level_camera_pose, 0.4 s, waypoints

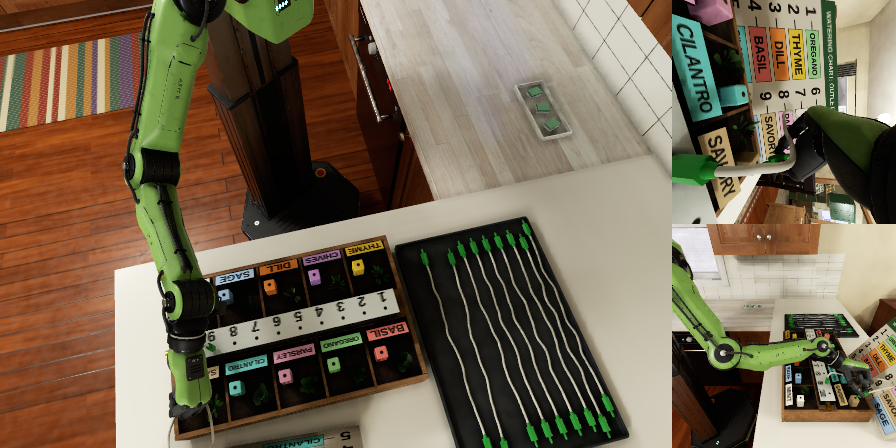R -316 880 40, -55 69 -46, 55 -11 -83, 0, tips 11 37 124, 23 56 126, 7 45 63, -10 43 56. Base. Camera 1934, -2 90 43, 100 2 0
R421720260445569454555489417000t500500500i500500500m500500500r500500500 B500500500

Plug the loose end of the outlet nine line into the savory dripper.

R421721260445570454556489418000t506517494i496483492m500499501r500499501
